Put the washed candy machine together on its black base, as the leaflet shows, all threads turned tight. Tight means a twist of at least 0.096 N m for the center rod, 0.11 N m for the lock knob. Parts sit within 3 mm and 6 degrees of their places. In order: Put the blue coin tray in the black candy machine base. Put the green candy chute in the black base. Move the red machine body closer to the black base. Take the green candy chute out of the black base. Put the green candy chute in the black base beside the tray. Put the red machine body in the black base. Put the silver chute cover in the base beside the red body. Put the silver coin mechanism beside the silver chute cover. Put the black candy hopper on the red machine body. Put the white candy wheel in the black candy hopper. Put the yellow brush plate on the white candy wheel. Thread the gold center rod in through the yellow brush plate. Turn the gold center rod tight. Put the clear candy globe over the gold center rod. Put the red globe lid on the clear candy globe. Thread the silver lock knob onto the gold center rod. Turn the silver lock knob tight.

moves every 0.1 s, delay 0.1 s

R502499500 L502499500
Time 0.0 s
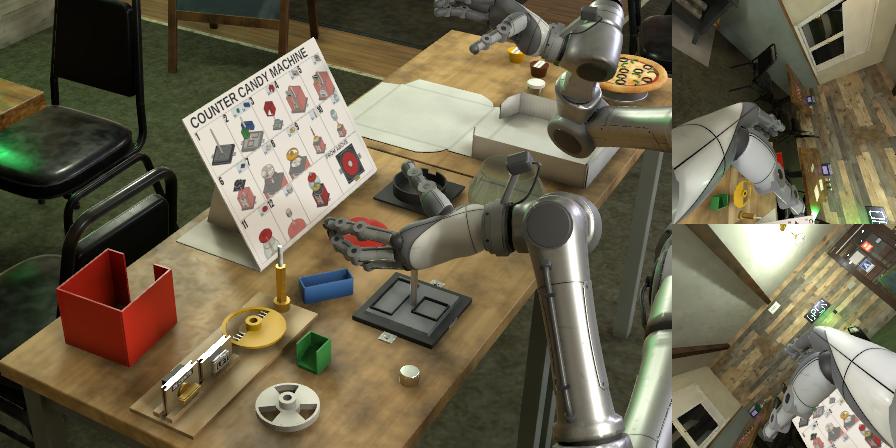C532 R548667658409495458461471588104t509490633i525612635m507613635r489613631e617742713 L508669525438495579573460555104t509510633i525388635m506387635r489387631e572724444

R502497500 L502497500
R502491501e501493500 L501491501e500491500
R501483501e502486500 L501483501e500483500
R502477501e501479500 L502476501e500477500
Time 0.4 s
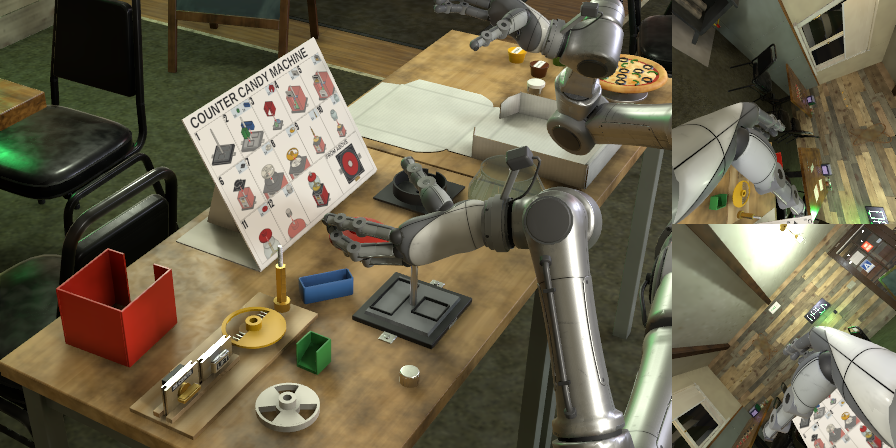C532 R548664658409495458461471588104t509490633i525612635m507613635r489613631e617740713 L508666525438495579573460555104t509510633i525388635m506387635r489387631e572722444

R502473500e497474500 L503472500e498473500
R502473500e497475500 L502473500e498474500
R501476501e499477500 L501475500e499476500
R501479501e501480500 L501478501e500479500
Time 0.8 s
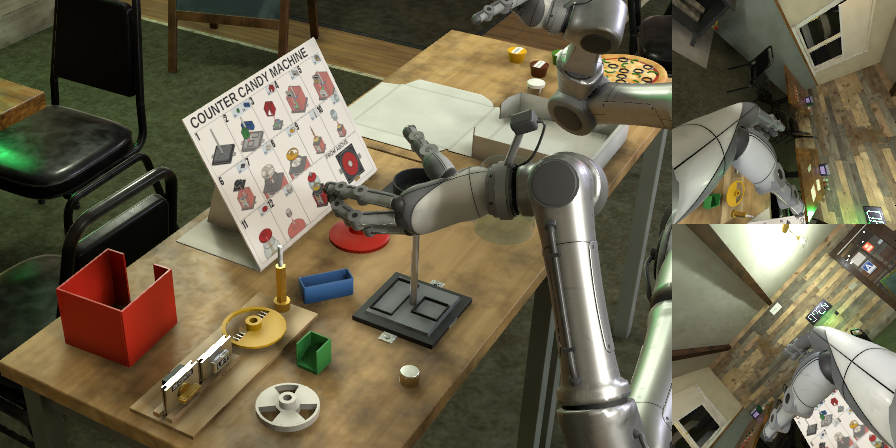C532 R548653658409495458461471588104t509490633i525612635m507613635r489613631e616729713 L508656525438495579573460555104t509510633i525388635m506387635r489387631e572712444

R502479500e501480500 L502478501e500479500
R502478500e501480500 L502478501e500479500
R502479501e501481499 L502479500e500480500
R502483501e503486499 L502483500e501484500
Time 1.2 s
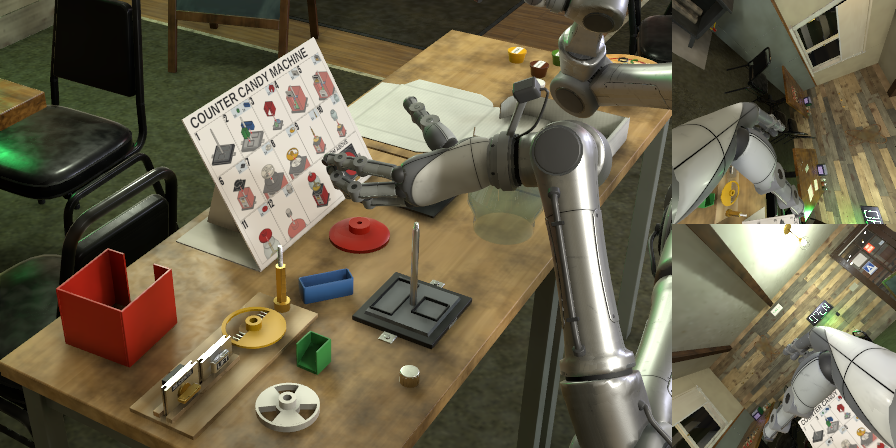C532 R548644658409495458461471588104t509490633i525612635m507613635r489613631e616720713 L508646525438495579573460555104t509510633i525388635m506387635r489387631e572702444

R502491500e504492499 L502490500e502490500
R502497500
hold
hold
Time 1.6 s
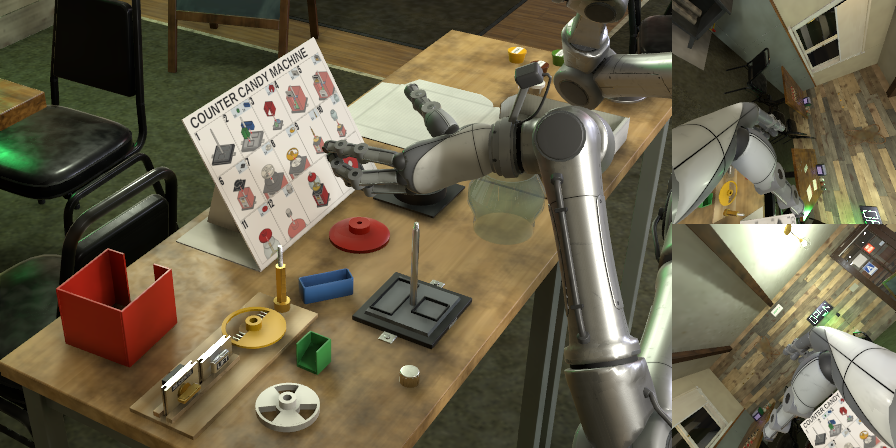C532 R548641658409495458461471588104t509490633i525612635m507613635r489613631e617716713 L508643525438495579573460555104t509510633i525388635m506387635r489387631e572698444

hold
L502498501
B500503500
B500509499
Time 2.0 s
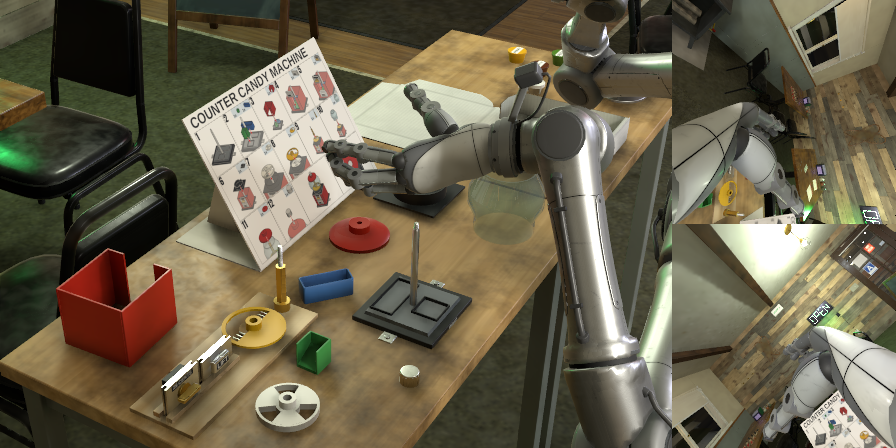C532 R548641658409495458461471588104t509490633i525612635m507613635r489613631e617716712 L508643525438495579573460555104t509510633i525388635m506387635r489387631e572698444

B499519497
B498529496
B498538495
B498545494
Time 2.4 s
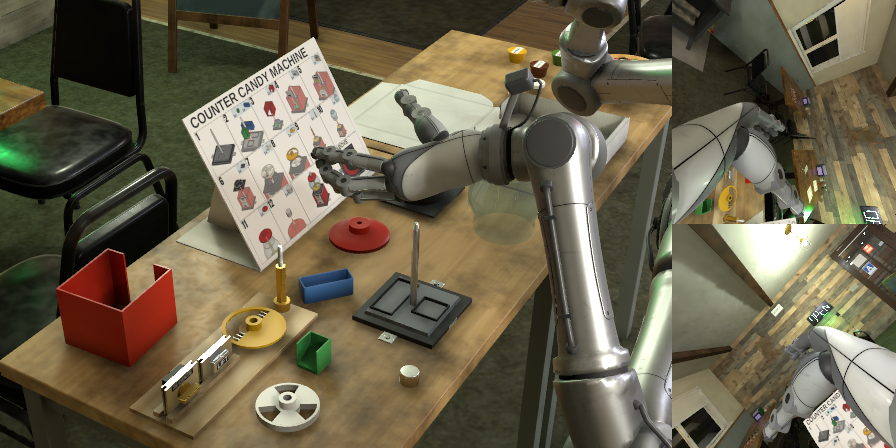C532 R545641651409495459462471588104t509490633i525612635m507613635r489613631e615716706 L504643518439495579574460554104t509510633i525388635m506387635r489387631e568698438

B498552493
B498558492
B498563491
R500499498 B498565491
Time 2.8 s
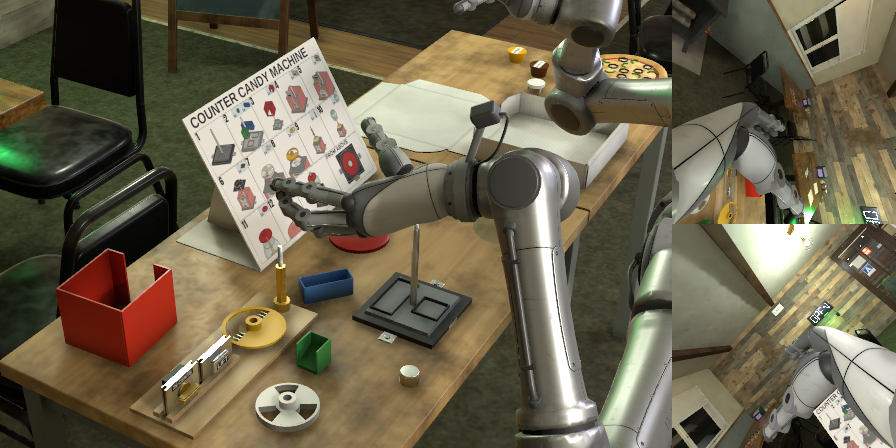C532 R537641632408495461464471589104t509490633i525612635m507613635r489613631e609716687 L493643500441495580575460553104t509510633i525388635m506387635r489387631e556698420

B498567491
B497567491
B497566491
B498563492
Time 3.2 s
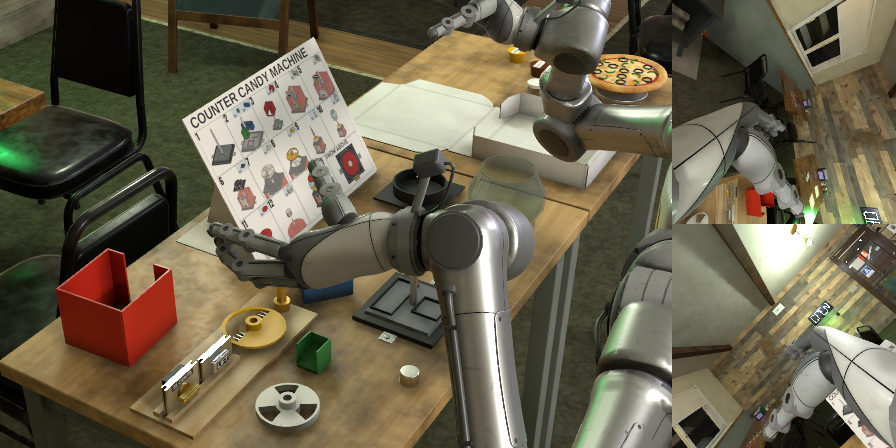C532 R526641609407495464466471590104t509490633i525612635m507613635r489613631e600716663 L478643478443495582576460550104t509510633i525388635m506387635r489387631e540698397

B498558493
B498553493
B498547493
B498539495
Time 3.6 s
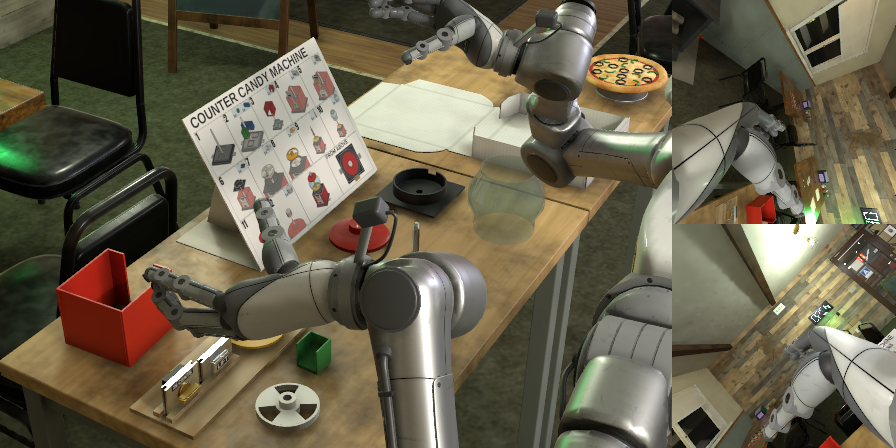C532 R516641589406495466469471590104t509490633i525612635m507613635r489613631e591716641 L466643460445495583577460549104t509510633i525388635m506387635r489387631e525698376

B498530496
B499521497
B500511498
hold
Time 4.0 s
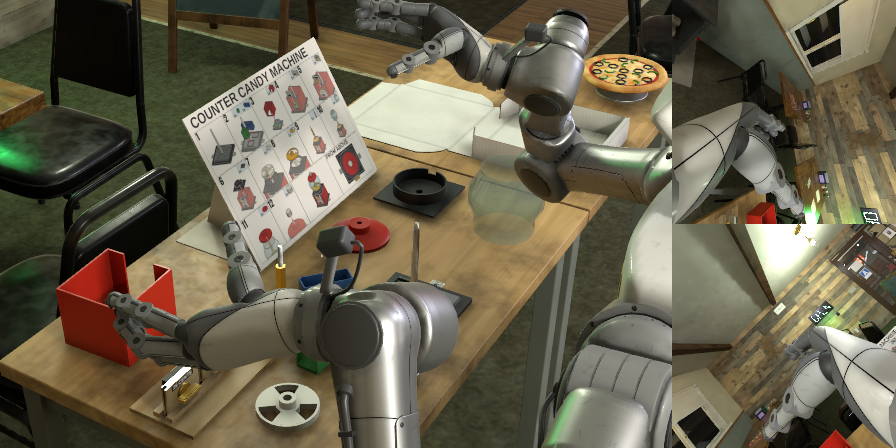C532 R512641580406495467470471591104t509490633i525612635m507613635r489613631e587716629 L460643451446495584578460548104t509510633i525388635m506387635r489387631e517697366

hold
hold
hold
hold
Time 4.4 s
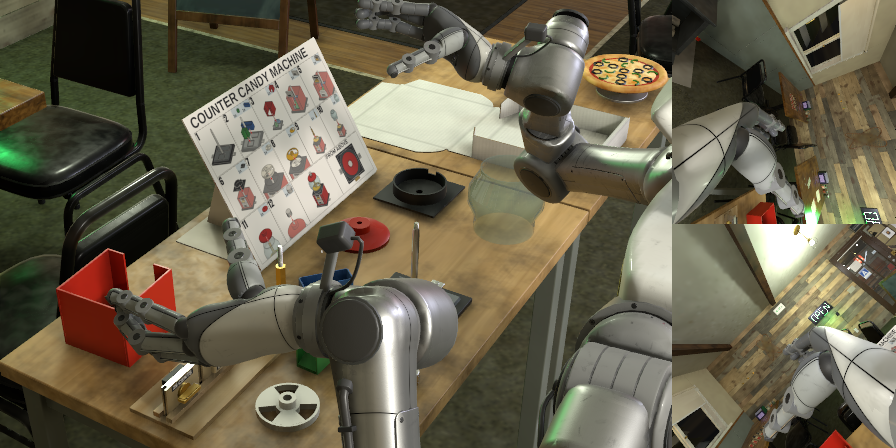C532 R512641581406495467470471591104t509490633i525612635m507613635r489613631e586716629 L460643452446495584578460548104t509510633i525388635m506387635r489387631e516698365

hold
hold
hold
R501503503500500498500t500503501i500497501m500497500r500497500 L502501500498502500500
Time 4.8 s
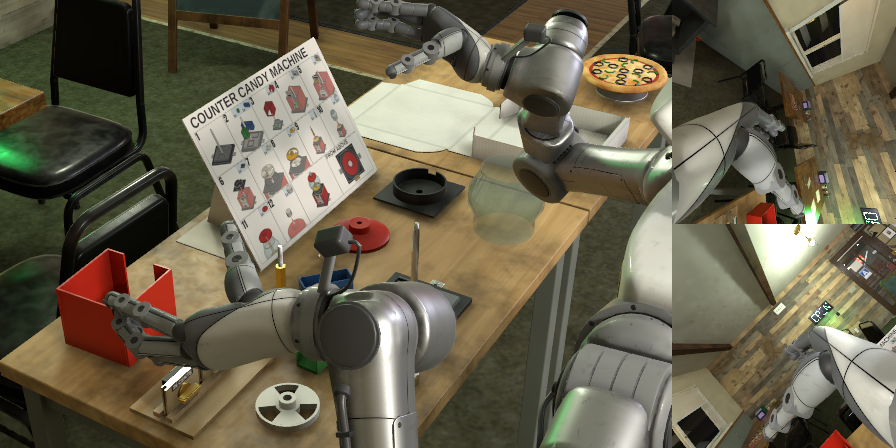C532 R512641581406495467470471591104t509490633i525612635m507613635r489613631e586716629 L460643452446495584578460548104t509510633i525388635m506387635r489387631e516698365

R498509505501501496500t501507501i500493501m500493500r500493500 L501504499496505500500
R495518509501501493500t502510500i500490500m500490500r500490500 L500507499492509499500
R492526514502502489500t502510500i500490500m500489500r500489500 L498511499487514499500
R490533519502502486500t502509499i500491499m500489500r500489500 L498515499483518500500
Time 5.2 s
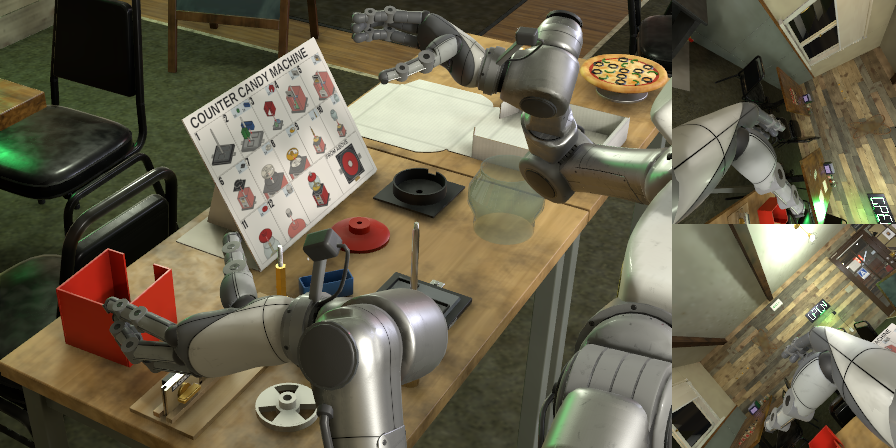C532 R510647583405503468468472591088t510499634i525603636m506604635r489604631e589717630 L460646451455504589582463543104t509510633i525388635m506387635r489387631e517700365

R489538521502502484500t501509500i500491500m500489500r500489500e520504505 L498519499480521500500
R489541522503503482500t502510500i500490500m500489500r500490500e518503505 L497520499478523502500
R488542522503503482500t502511500i500490500m500489500r500490500e515500505 L497520500478524503500
R489542522503503482500t500504500i500498500m500499500r500495500e514499505 L497521500479524505500
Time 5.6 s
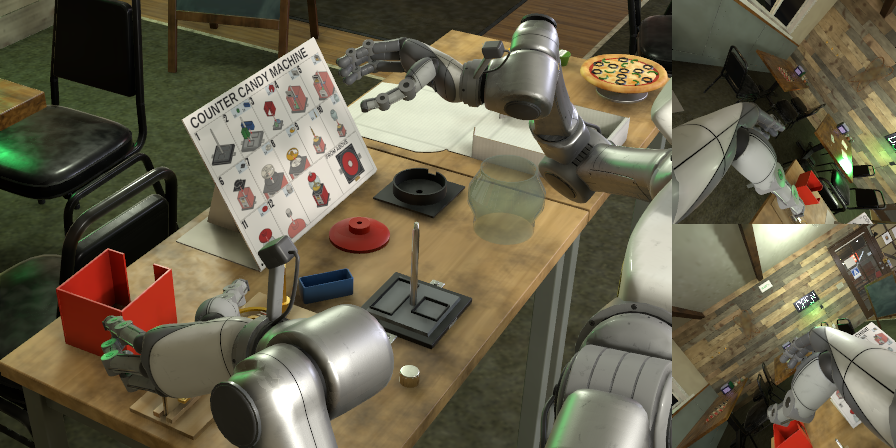C532 R504665592408527472466477591064t512510634i525591636m506590635r489591631e597718632 L459656451484532594593474525104t509510633i525388635m506387635r489387631e519702365

R490542521503503482500t501514499i500493499m500497499r500496500e510498504 L498521501479524507500
R491541520503503482500t500500501i500498500m500498500e507497503 L499521501479523508500
R491542520503503482500t500499500i500499500m500499500e504497502 L499520502479523509500
R492542519503503482500t500508499i500494500m500496500e502497502 L499521502480523511500
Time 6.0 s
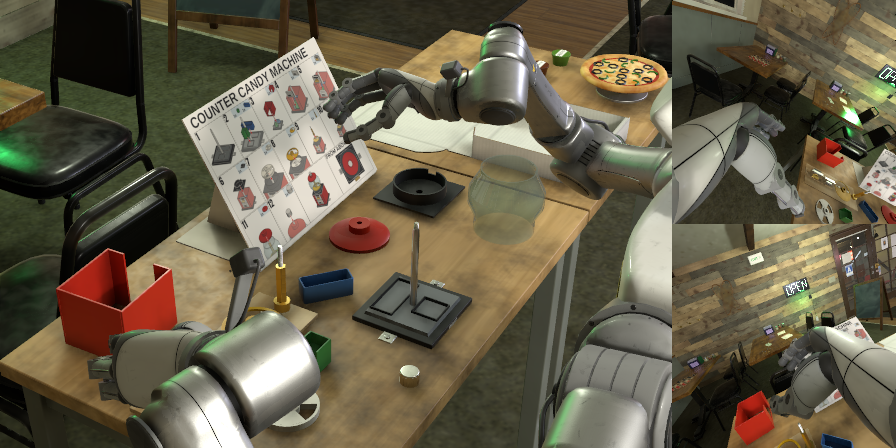C532 R499684601417552477464482591051t513519634i525585635m506586635r489586631e602718634 L459667451511559580599487496104t509510633i525388635m506387635r489387631e517699365

R494543519503503481500t500500499i500499500m500499500e499497501 L499521502482523512500
R495544518503503481500t500499500 L500517502485520511500
R496545518503503481500 L501514502488516509500
R497546517503503481500 L502510501492510507500
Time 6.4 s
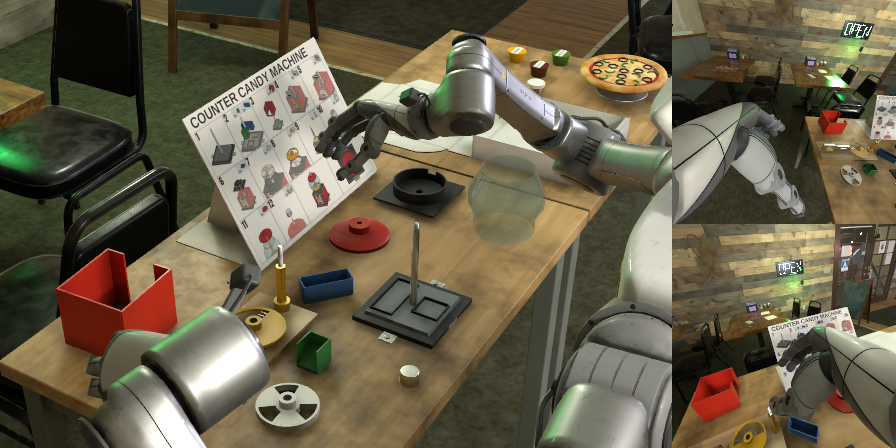C532 R496705609434573483463488592050t513518634i525584635m506585635r489586631e603717634 L458676451522579557594497467104t509510633i525388635m506387635r489387631e513696367

R498546517503504481500e491500498 L502505501495506504500
R499546515503504481500e490494500 L502501500498503502500
R500547515503503480500e490485503 L501500500
R501547515503503480500e488480504 L501499500
